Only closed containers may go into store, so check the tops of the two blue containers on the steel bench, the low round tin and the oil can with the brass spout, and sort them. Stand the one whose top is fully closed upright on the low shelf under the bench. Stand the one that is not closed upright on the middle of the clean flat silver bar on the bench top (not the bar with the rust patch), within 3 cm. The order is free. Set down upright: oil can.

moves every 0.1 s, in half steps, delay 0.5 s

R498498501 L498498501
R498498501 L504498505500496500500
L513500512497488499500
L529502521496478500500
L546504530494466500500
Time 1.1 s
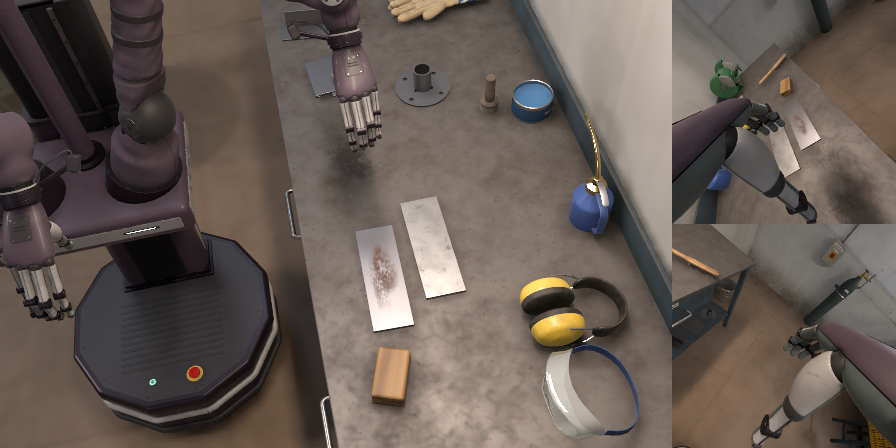C554 R364760424498600498517499402114t515476637i521609641m504609641r487610636l472611618e274696493 L476780515497600500481500598114t515524637i521391641m504391641r487390636l472389618e390696549

L558506533494458500500
L566510537493454498500
L568510538493452498500
L567510541491452499500
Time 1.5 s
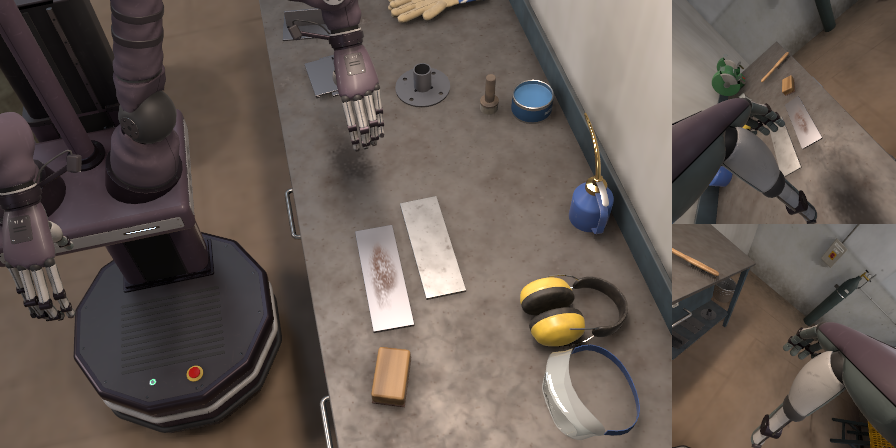C554 R364760424498600498517499402114t515476637i521609641m504609641r487610636l472611618e275696493 L478780516497600499475501597114t515524637i521391641m504391641r487390636l472389618e391696549

L567508541491450499500
L568510543491450499500
L570510542493450498500
L570512542492450497500
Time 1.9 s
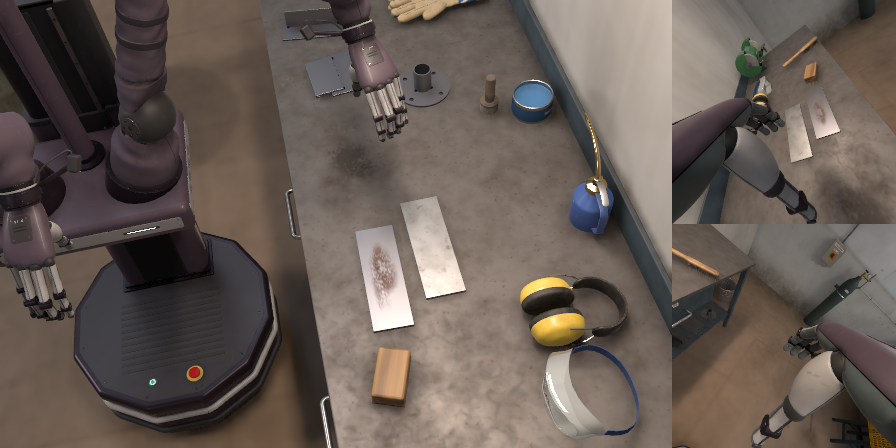C554 R364760424498600498517499402114t515476637i521609641m504609641r487610636l472611618e274696493 L489782522498600494453504588114t515524637i521391641m504391641r487390636l472389618e396697546

L570512542492450497500
L570512542490450497500
L569510540491450499500
L569508540491450499500
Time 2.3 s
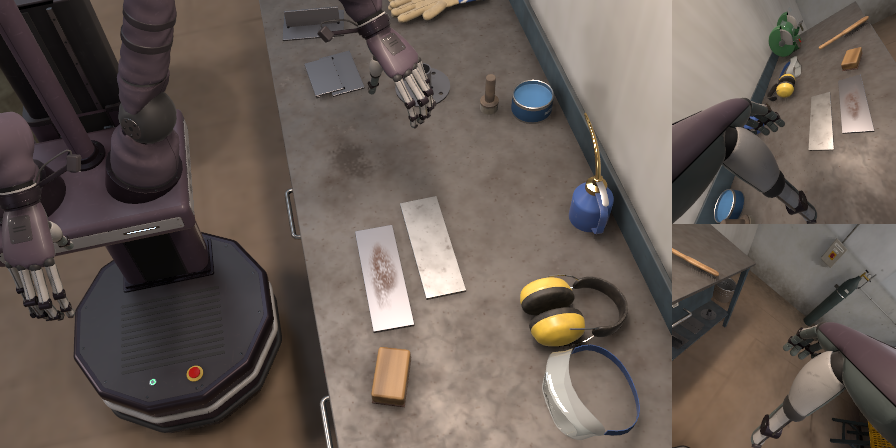C554 R364760424498600498517499402114t515476637i521609641m504609641r487610636l472611618e274696493 L501783528500599489430508571114t515524637i521391641m504391640r487390636l472389618e401698543

L569508540493450498500
L567508541493450498500
L567508541493452498500
L567508541493452498500
